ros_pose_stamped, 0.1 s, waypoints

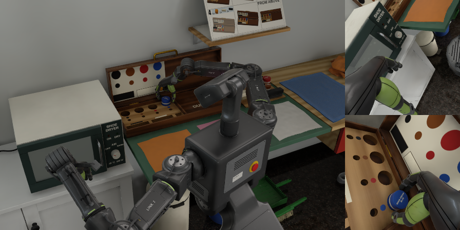R 590 -168 60, 1 0 -100, 91 42 1, 56, tips 15 12 124, 24 81 125, 6 84 125, -10 41 66, -21 39 59. L 235 473 122, -6 6 -100, -70 71 9, 96, tips 15 12 123, 21 -106 124, 4 -106 125, -13 -107 122, -28 -104 102. Base. Camera -673 814 1056, 64 -52 -57, -63 -78 0
right_pose: {position: {x: 0.5895, y: -0.1678, z: 0.0599}, orientation: {x: 0.540, y: 0.842, z: 0.002, w: 0.005}}
right_gripper: {position: 0.0556}
right_thumb: {thumb_x: 0.0147, thumb_y: 0.0120, thumb_z: 0.1243}
right_index: {index_x: 0.0240, index_y: 0.0814, index_z: 0.1252}
right_middle: {middle_x: 0.0065, middle_y: 0.0838, middle_z: 0.1250}
right_ring: {ring_x: -0.0098, ring_y: 0.0406, ring_z: 0.0661}
right_little: {little_x: -0.0214, little_y: 0.0391, little_z: 0.0594}
left_pose: {position: {x: 0.2348, y: 0.4733, z: 0.1220}, orientation: {x: 0.377, y: -0.925, z: -0.039, w: 0.019}}
left_gripper: {position: 0.0960}
left_thumb: {thumb_x: 0.0151, thumb_y: 0.0120, thumb_z: 0.1231}
left_index: {index_x: 0.0211, index_y: -0.1057, index_z: 0.1242}
left_middle: {middle_x: 0.0040, middle_y: -0.1062, middle_z: 0.1253}
left_ring: {ring_x: -0.0125, ring_y: -0.1069, ring_z: 0.1215}
left_little: {little_x: -0.0281, little_y: -0.1044, little_z: 0.1022}
base: {forward: 0.0000, left: 0.0000, turn_left: 0.000}

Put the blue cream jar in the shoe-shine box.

right_pose: {position: {x: 0.5893, y: -0.1680, z: 0.0646}, orientation: {x: 0.540, y: 0.842, z: 0.000, w: 0.002}}
right_gripper: {position: 0.0591}
right_thumb: {thumb_x: 0.0147, thumb_y: 0.0109, thumb_z: 0.1243}
right_index: {index_x: 0.0239, index_y: 0.0815, index_z: 0.1251}
right_middle: {middle_x: 0.0064, middle_y: 0.0893, middle_z: 0.1250}
right_ring: {ring_x: -0.0098, ring_y: 0.0407, ring_z: 0.0665}
right_little: {little_x: -0.0212, little_y: 0.0392, little_z: 0.0594}
left_pose: {position: {x: 0.2355, y: 0.4727, z: 0.1222}, orientation: {x: 0.377, y: -0.925, z: -0.039, w: 0.019}}
base: {forward: -0.0001, left: -0.0004, turn_left: 0.000}
